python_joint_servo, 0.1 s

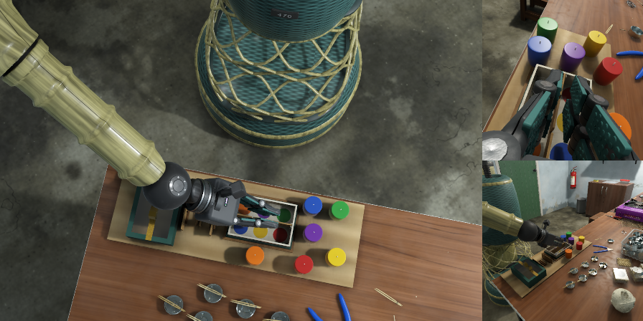R joints 133 34 38 119 10 -22 87, 645 24 71, 3 80 -60, 100 -3 0, 13. Torso joints 399. Camera 823 3 1236, -24 -4 -97, -16 99 0
arm.servo_j([2.313, 0.596, 0.664, 2.075, 0.170, -0.379, 1.527])
arm.gripper.move(0.013)
torso.move(0.399)

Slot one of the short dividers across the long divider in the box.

arm.servo_j([2.363, 0.595, 0.653, 2.085, 0.189, -0.380, 1.556])
